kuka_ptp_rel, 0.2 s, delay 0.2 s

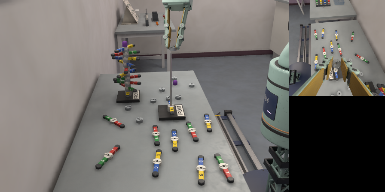R joints 27 20 131 47 46 43, 553 -70 339, 16 51 -85, 95 -32 -1, 29. Torso joints 149. Camera 679 1141 645, 1 -91 -41, -100 1 -4

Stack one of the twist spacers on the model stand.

PTP_REL {A1 0.07, A2 0.16, A3 0.25, A4 0.89, A5 -0.36, A6 -0.44}
GRIP(20.1)
